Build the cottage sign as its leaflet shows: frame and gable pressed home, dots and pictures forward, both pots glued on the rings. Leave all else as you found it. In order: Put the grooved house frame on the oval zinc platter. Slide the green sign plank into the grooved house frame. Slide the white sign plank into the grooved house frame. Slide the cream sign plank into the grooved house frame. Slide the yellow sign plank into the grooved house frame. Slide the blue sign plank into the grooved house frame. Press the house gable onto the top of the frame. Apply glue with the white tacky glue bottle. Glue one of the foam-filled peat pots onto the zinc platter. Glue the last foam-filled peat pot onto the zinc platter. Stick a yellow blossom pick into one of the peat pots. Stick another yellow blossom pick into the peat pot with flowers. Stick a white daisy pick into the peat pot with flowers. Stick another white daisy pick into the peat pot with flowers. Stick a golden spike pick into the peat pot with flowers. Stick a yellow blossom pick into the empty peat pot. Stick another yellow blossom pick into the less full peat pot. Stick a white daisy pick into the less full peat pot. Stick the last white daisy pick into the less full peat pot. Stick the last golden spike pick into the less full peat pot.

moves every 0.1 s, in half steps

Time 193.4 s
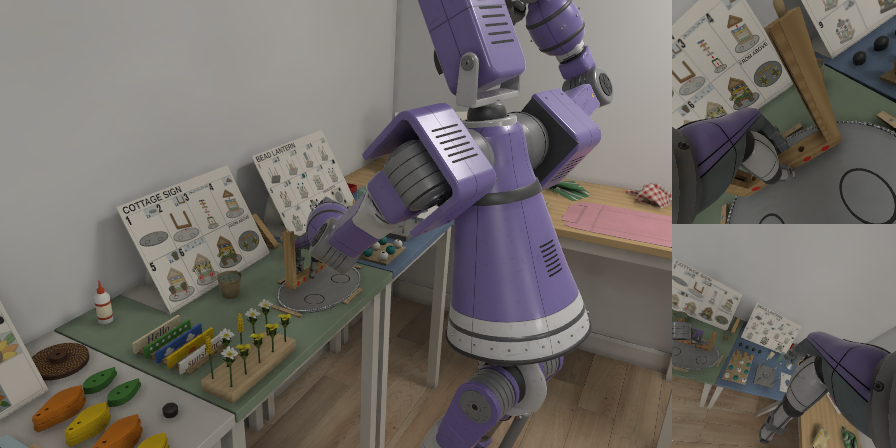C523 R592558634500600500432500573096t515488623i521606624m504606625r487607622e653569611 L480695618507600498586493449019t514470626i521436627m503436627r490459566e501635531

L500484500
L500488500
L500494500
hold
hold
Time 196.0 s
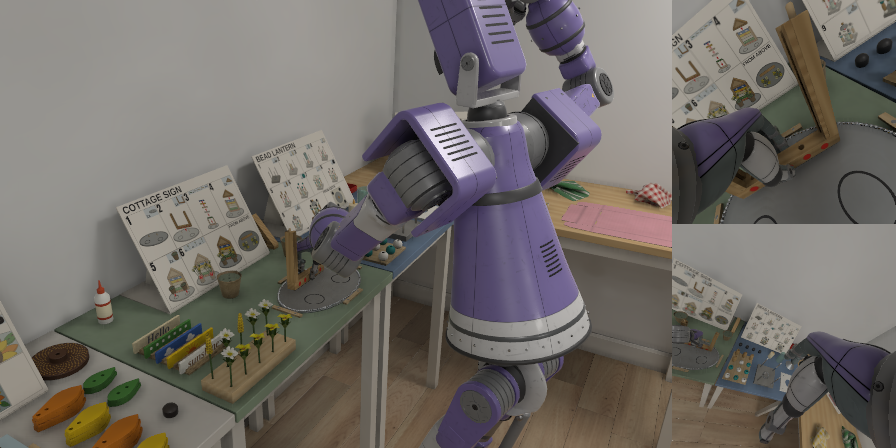C523 R593558634500600500432500573096t515488623i521606624m504606625r487607622e653569611 L480696619503600503587498451018t515468624i521435627m503436627r490459566e502636530

L498480500
L500480502
L500486500
hold
L500500500
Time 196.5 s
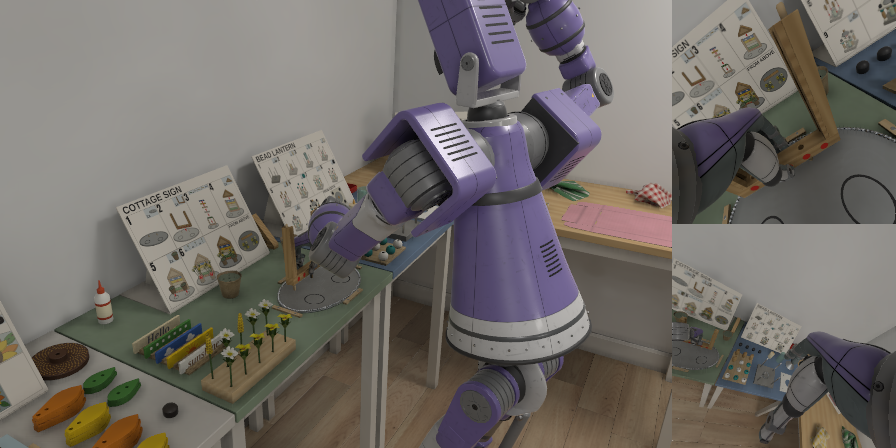C523 R592557634500600500432500573096t515488623i521606624m504606625r487607622e653569611 L480693618503600503587498451018t515468624i521435627m503435627r490459566e501636529

hold
hold
L500500500500502500500
L500502498498506498500
L500504498498508498500
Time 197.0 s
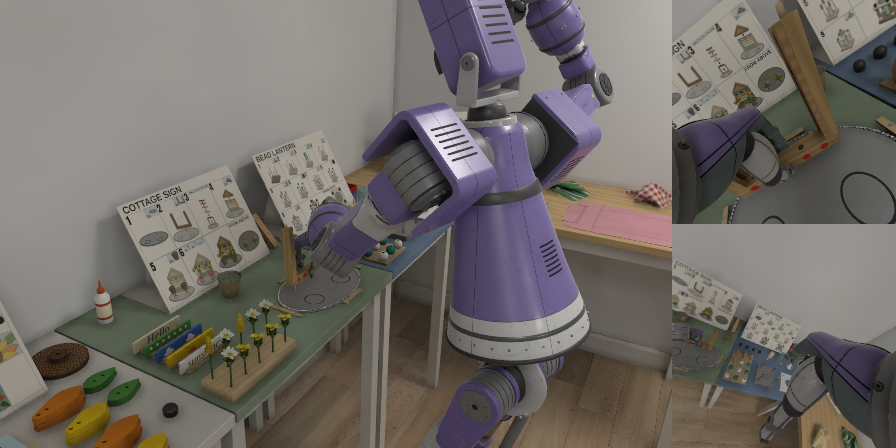C523 R592558634500600500432500573096t515488623i521606624m504606625r487607622e653569611 L480693618504600502586497449018t514468624i521435627m503435627r490459566e501636529

L500504498500508500500
L500504498500508498500
L500504498500508498500
L500506500
L502510500
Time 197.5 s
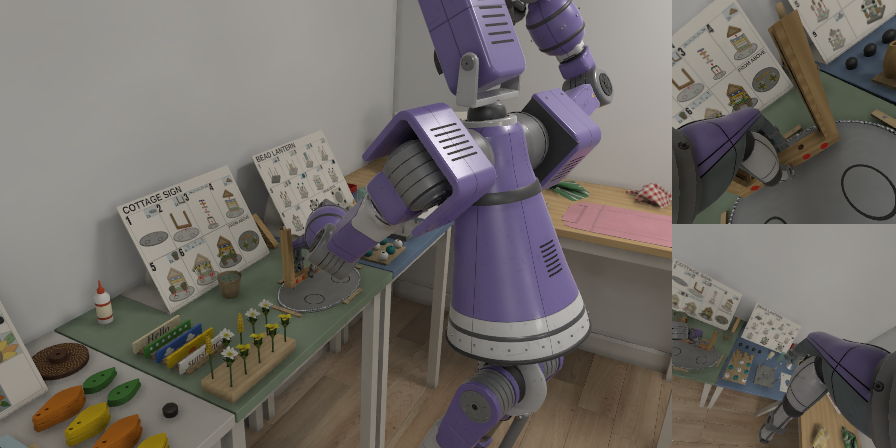C523 R592557634500600500432500573096t515488623i521606624m504606625r487607622e653569611 L480695618505600501583497444018t514468624i521435627m503435627r490459566e500637528

L502510500
L500510500
L500512500
L500500500
Lt498495500
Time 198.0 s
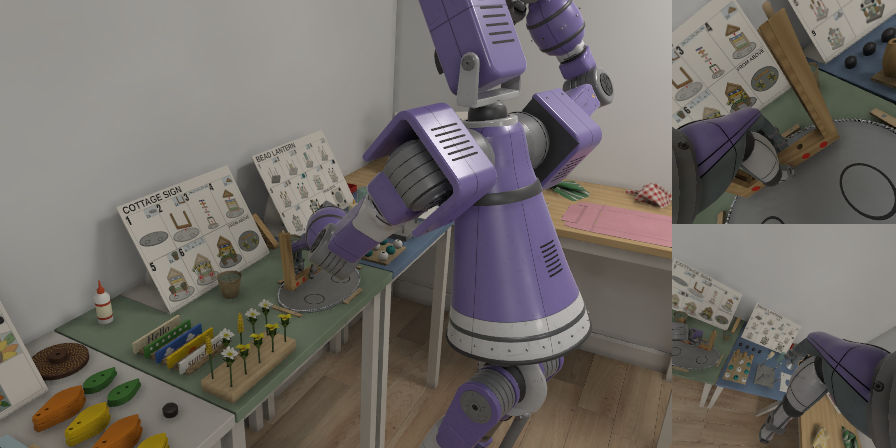C523 R593558634500600500432500573096t515488623i521606624m504606625r487607622e653569611 L480696618505600501583497444018t514468624i521435627m503435627r490459566e500637528

Lt498493500
Lt498490499
Lt501481497
Lt503473492i500507498
L500498500t503471491
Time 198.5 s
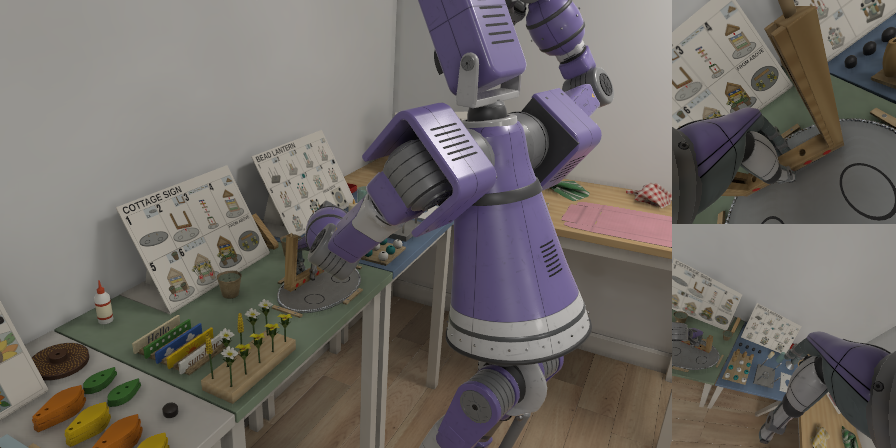C523 R593557634500600500432500573096t515488623i521606624m504606625r487607622e653569611 L480696618505600501583497444019t513472626i521439626m504438626r490459566e500637528

L500494500
L500488498
L500486500
L500486500
hold
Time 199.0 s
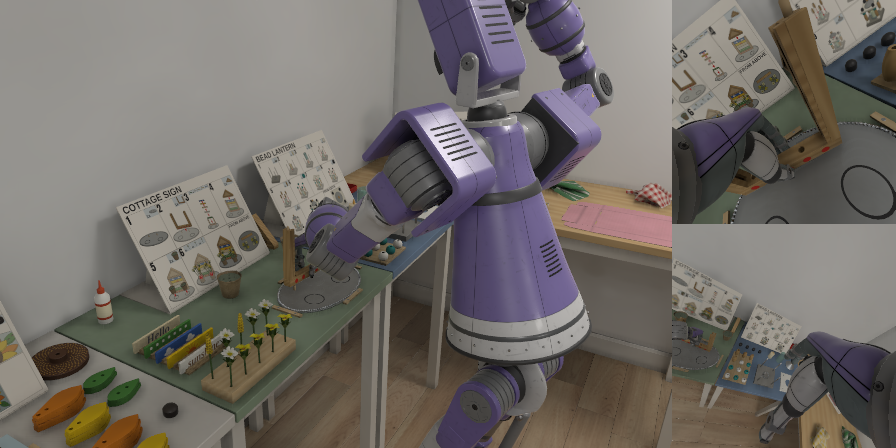C523 R592557634500600500432500573096t515488623i521606624m504606625r487607622e653569611 L480693618505600501583497444019t513470626i521436627m503436627r490459566e499637527

L498496500
hold
hold
hold
L500500502500496500500
L500502502500492498500
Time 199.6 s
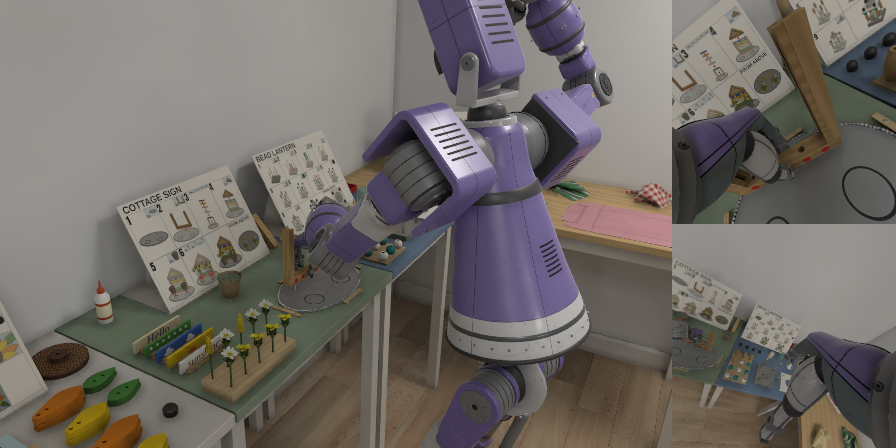C523 R592557634500600500432500573096t515488623i521606624m504606625r487607622e653569611 L480693618505600501583497445019t513470626i521436627m503436627r490459566e500636528

L500504502500490498500
L498504502502490500500
L498504502502490500500
L500504502500492500500
L500504502500496500500
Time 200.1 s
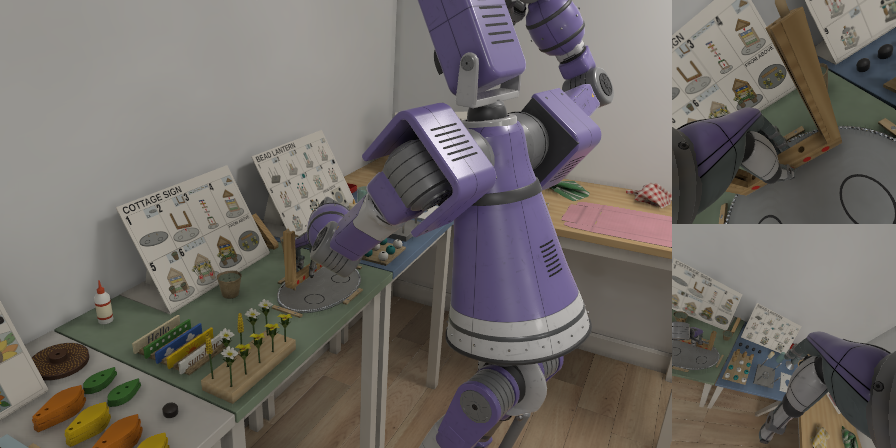C523 R592558634500600500432500573096t515488623i521606624m504606625r487607622e653569611 L480694619506600502588496452019t513470626i521436627m503436627r490459566e502636530

L500508500500498500500
L500512498
L500512500
L500512500
L500512500
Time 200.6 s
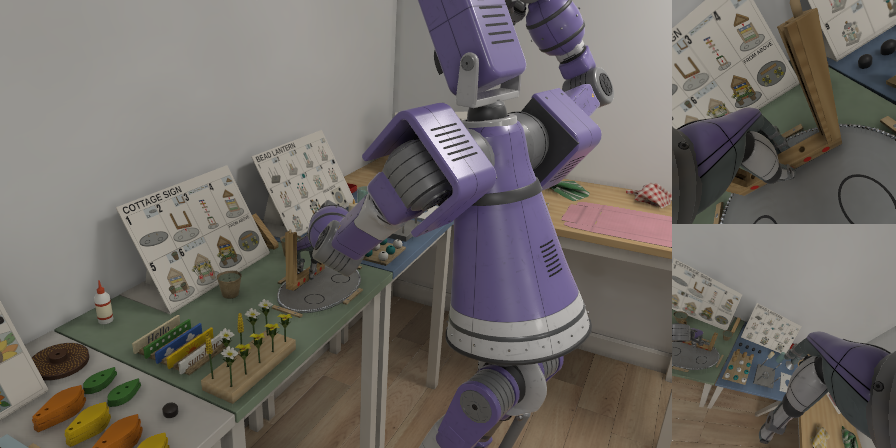C523 R593557634500600500432500573096t515488623i521606624m504606625r487607622e653569611 L480697619506600502588496453019t513469626i521436627m503436627r490459566e503636531

L500510498t499493497
L500500500t500490495
Lt500488494
Lt501482493
L502498498t502476491
